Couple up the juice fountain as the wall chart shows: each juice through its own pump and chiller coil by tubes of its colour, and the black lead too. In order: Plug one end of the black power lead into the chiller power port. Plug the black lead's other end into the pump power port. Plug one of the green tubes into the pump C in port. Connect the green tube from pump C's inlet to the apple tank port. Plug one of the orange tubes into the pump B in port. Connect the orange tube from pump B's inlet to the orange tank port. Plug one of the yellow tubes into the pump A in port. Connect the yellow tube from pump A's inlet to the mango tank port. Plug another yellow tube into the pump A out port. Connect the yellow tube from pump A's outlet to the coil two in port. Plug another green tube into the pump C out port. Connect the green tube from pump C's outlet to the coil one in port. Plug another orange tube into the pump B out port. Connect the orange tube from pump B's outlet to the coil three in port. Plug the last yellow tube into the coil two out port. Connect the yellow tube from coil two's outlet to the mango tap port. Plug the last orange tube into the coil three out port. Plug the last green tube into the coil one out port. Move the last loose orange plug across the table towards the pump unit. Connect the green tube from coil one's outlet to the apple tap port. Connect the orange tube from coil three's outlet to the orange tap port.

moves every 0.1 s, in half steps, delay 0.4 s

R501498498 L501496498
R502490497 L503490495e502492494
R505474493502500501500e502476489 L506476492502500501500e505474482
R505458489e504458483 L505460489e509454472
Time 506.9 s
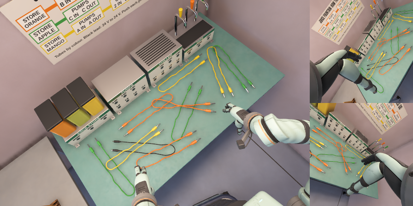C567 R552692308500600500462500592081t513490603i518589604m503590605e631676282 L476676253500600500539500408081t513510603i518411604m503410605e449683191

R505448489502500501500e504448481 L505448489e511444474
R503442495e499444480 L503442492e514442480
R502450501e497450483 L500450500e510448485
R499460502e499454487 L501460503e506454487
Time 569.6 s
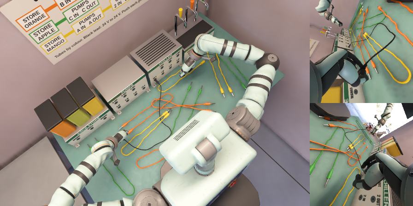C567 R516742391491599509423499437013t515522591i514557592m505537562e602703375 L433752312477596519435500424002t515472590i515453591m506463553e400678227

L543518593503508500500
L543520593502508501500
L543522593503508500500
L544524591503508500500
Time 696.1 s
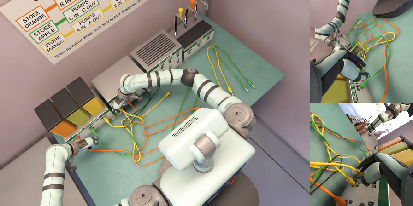C567 R428750348491599509423498437022t512522604i518556606m503556605e520719372 L399742298493599510423501436020t512477605i518445605m503444605e402688212

R503496500t500504500i500493499m500495500
Ri500494499m500501500
Rt502517494i499488495m501493497
Rt504532484i497478489m501487494
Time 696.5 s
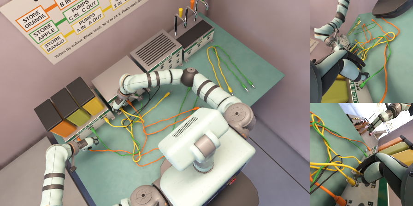C567 R428750348492599509423499437013t513526604i518551606m503552605e519719372 L399742298493599510423501436020t512477605i518445605m503444605e402688212

R498496506t506541473i496471481m501483491
R494494511t506540474i496472482
R494494511
hold
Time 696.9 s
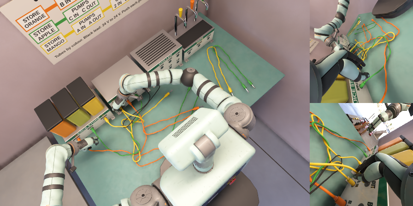C567 R428750348492599509423499437006t513529605i519544606m503550606e519718372 L399742298493599510423501436020t512477605i518445605m503444605e402688212

Ri496471482m499484491
R497496510
R498496512
hold
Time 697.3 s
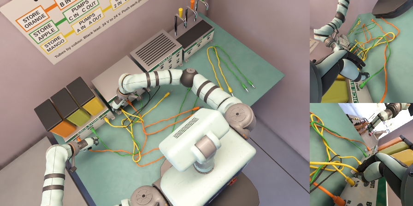C567 R428750348492599509423499436003t514531604i518543605m505549605e518718371 L400741298493599510423501436020t512477605i518445605m503444605e402688212

R498498512
R497498510
hold
R496498507
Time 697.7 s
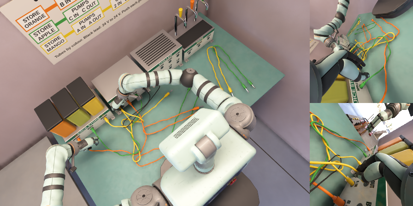C567 R427750348492599509423499436002t515531604i518543606m505549605e518718371 L399742298493599510423501436020t512477605i518445605m503444605e401688212

R495496509
hold
R498494509
hold
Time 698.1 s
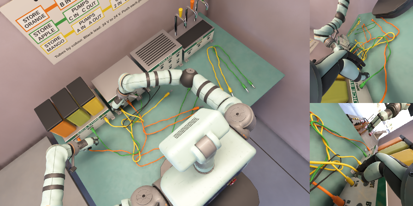C567 R427750349492599509423499436002t515531604i518544606m505548605e518718371 L399742298493599510423501436020t512477605i518445605m503444605e401688212

R497494510
hold
hold
R495496512
R493496515
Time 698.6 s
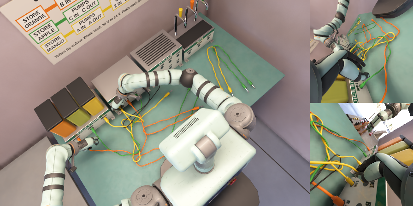C567 R427750349492599509423499436002t515531604i518544606m505548605e518718371 L399742298493599510423501436020t512477605i518445605m503444605e401688212

R491496521
R488496524
R485496524
R489496519
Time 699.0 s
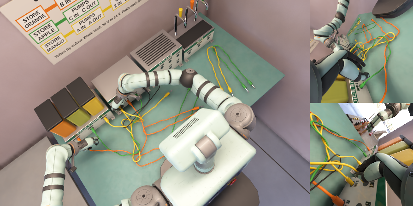C567 R427750349492599509423499436002t515531604i518544606m505548605e518718371 L399742298493599510423501436020t512477605i518445605m503444605e401688212

R494494513
hold
hold
hold
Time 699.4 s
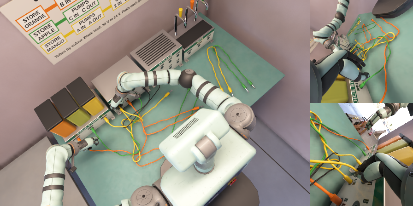C567 R425750351492599509423499436002t517531604i518544606m505548605e516718370 L399742298493599510423501436020t512477605i518445605m503444605e401688212

R498496512t502536478i496473484m500485493
R501496508t499521490i498487493m500494496
R499494507t496500499i499505499m500503499
Rt496492501i500512500m501507500
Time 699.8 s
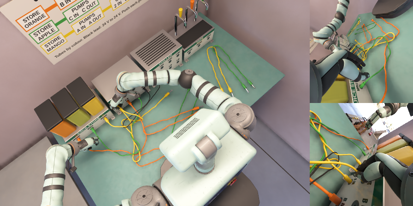C567 R425750351492599509423499436003t517531604i519544606m505548605e516718369 L400741298493599510423501436020t512477605i518445605m503444605e401688212

Rt495491501i499512499m500506500
R502494501t493492500i499509499m500505500
R505486497t496496500i499503500m501501500
R509474495502502501500t499500500i500499500
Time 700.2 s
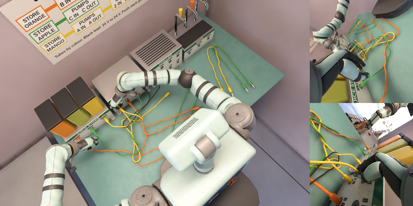C567 R425750351492599509423499436005t517531604i519546606m503550605e516718370 L399742298493599510423501436020t512477605i518445605m503444605e401688212

R520468498500510500500t501501500
R534472503500518500500i500499500
R544486510500526500500t501501500
R546500517498534499500
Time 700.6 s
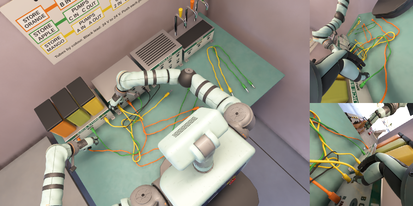C567 R425749352492599509423499437022t512522604i517557605m503556605e517717370 L399742298493599510423501436020t512477605i518445605m503444605e401688212

R547506518498536499500
R547508518498534499500
R547508518498534499500
R546508520500534500500
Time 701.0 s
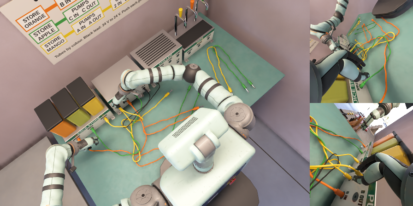C567 R431744353493599511415500448020t512523604i518556605m504555605e523715375 L399742298493599510423501436020t512477605i518445605m503444605e402688212

R547508518500534500500
R547506518498534499500
R546508520498534499500
R546508520500536500500
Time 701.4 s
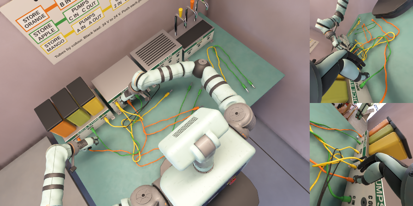C567 R441746357496599512404499473020t512523604i518556605m504555605e534715381 L399742298493599510423501436020t512477605i518445605m503444605e402688212

R547508518500536500500
R547508518498534499500
R546508517498534499500
R546508517500534500500
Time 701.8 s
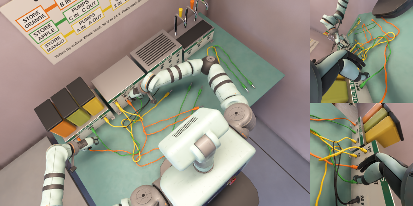C567 R452749361499599512400499499020t512523604i518556605m504555605e543714384 L399742298493599510423501436020t512477605i518445605m503444605e402688212

R546506520501534498500
R546506520500536497500
R547508518498536499500
R547508518500534500500
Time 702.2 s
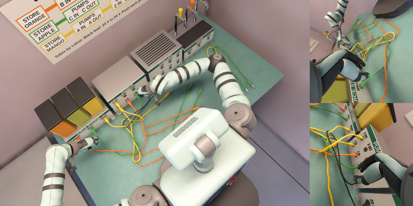C567 R462751366502599511404499527020t512523604i518556605m504555605e551714386 L399742298493599510423501436020t512477605i518445605m503444605e402688212

R546508520500534500500
R546508520500534500500
R547508518500534500500
R546514517498534499500
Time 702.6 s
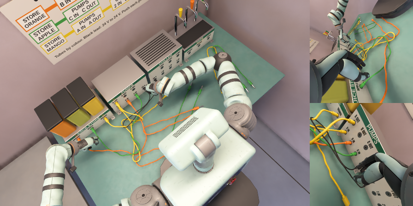C567 R472753370505599509414499552020t513523604i518556605m504555605e557713387 L399742298493599510423501436020t512477605i518445605m503444605e402688212

R537532515500528497500
R526546509501520498500
R515542504500510500500
R504530501500504500500
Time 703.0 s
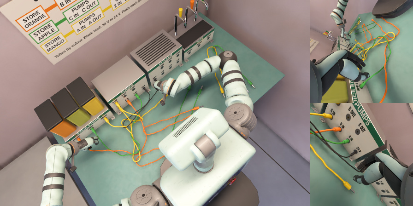C567 R481755374506599508429499570020t513523604i518556605m504555605e563711387 L399742298493599510423501436020t512477605i518445605m503444605e402688212

R501516498
R501502498
hold
hold
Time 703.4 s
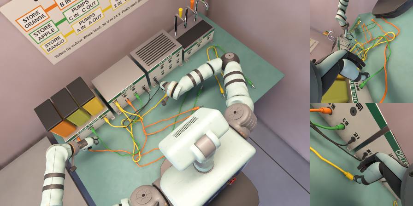C567 R488764377508599506443500582020t513523604i518556605m504555605e566715387 L399742298493599510423501436020t512477605i518445605m503444605e401688212

R500502500500504500500
R498512499502508501500
R498526499500508503500
R500534500499506502500
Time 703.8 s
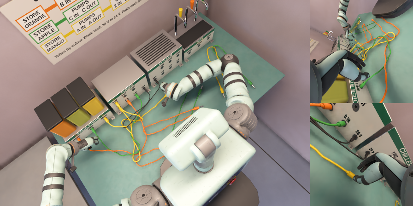C567 R488767377508599506444500583020t513523604i518556605m504555605e566716386 L399742298493599510423501436020t512477605i518445605m503444605e402688212

R501528498500504500500
R501518498e496506499
R501508498
hold
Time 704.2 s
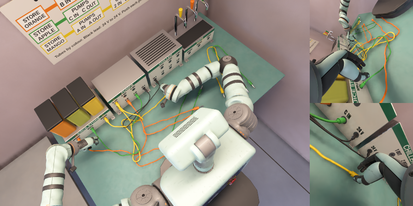C567 R488771377508600505448499586020t513523604i518556605m504555605e564719386 L399742298493599510423501436020t512477605i518445605m503444605e401688212

hold
Rt500502500i500498500m500498500
Rt500504500i500496500m500495500
Rt500504500i500496500
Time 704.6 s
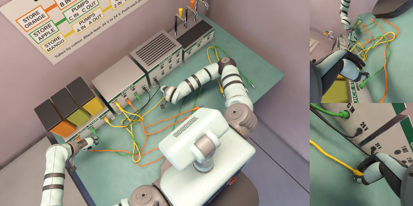C567 R487775377508600506449499586020t513523604i518556605m504555605e564721385 L399742298493599510423501436020t512477605i518445605m503444605e402688212

Rt500504500i500496500m500495500
Rt500499500i500496500m500501500
R503498500i500496500
Ri500495500
Rt501509498i500497499m500496499
Rt502517495i500494497m500493498
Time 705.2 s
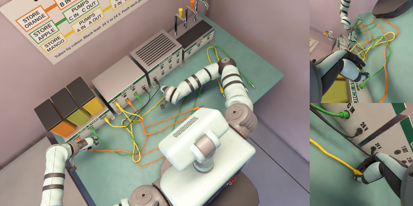C567 R487775377508600506449499586014t513526605i517552605m504552606e564721385 L399742298493599510423501436020t512477605i518445605m503444605e402688212

Rt502522492i499490495m500492497
Rt502520493
Rt501518493
Ri500488495
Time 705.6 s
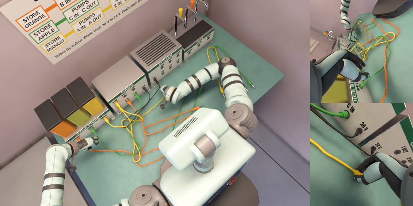C567 R488775377508600506449499586013t513525605i518548606m504553605e564721385 L399742298493599510423501436020t512477605i518445605m503444605e402688212

hold
R501496498
R501484498
R501470498
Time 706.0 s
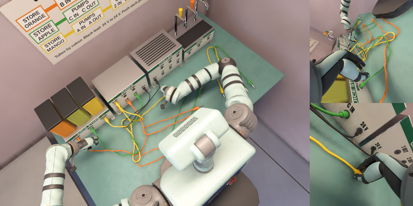C567 R488775377508600506449499586010t513528604i517549605m504551605e564721385 L399742298493599510423501436020t512477605i518445605m503444605e402688212

R502446501
R502424501
R501412498
R503410500500498500500
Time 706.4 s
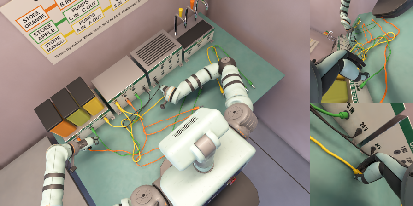C567 R488774377508600506449499586010t513528604i518549605m504551605e564721385 L399742298493599510423501436020t512477605i518445605m503444605e402688212

R506424505500488500500
R511446512501476498500
R514474517501470498500
R515494520500466500500
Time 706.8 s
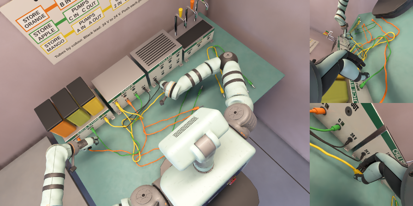C567 R488759377508600506449499586010t513528604i518549605m504551605e564712387 L399742298493599510423501436020t512477605i518445605m503444605e402688212

R515500520500464500500
R516500518500466500500
R516500518500466500500
R516500518501464498500
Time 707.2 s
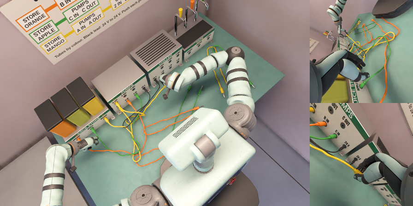C567 R489748379507599508436499577010t513528604i518549605m504551605e570705388 L399742298493599510423501436020t512477605i518445605m503444605e402688212

R516500518503464500500
R516500518502466501500
R516500518500466500500
R514502517500464500500
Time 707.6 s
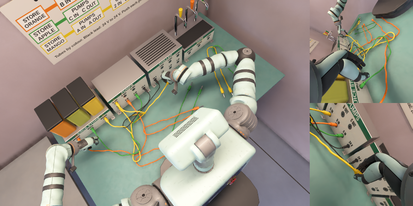C567 R492748384506599509418499557010t513528604i518549605m504551605e581706386 L399742298493599510423501436020t512477605i518445605m503444605e402688212

R514500517500464500500
R516500518501464498500
R516500518503464500500
R516500518502466501500
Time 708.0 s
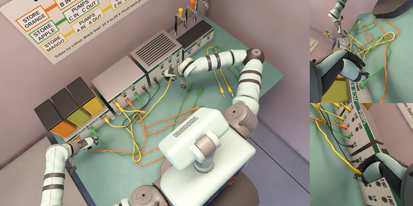C567 R495749388504599512407499536010t513528604i518549605m504551605e590704383 L399742298493599510423501436020t512477605i518445605m503444605e401688212

R516500518500466500500
R516502518500464500500
R513500519502464501500
R514500517503464500500
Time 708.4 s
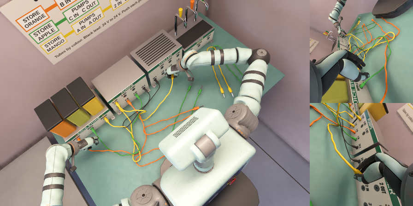C567 R498750393500599513400499505010t513528604i518549605m504551605e594703381 L399742298493599510423501436020t512477605i518445605m503444605e401688212

R516500518503464500500
R516500518502466501500t500517494m500493497
R514500517500466500500
R513504519501466498500
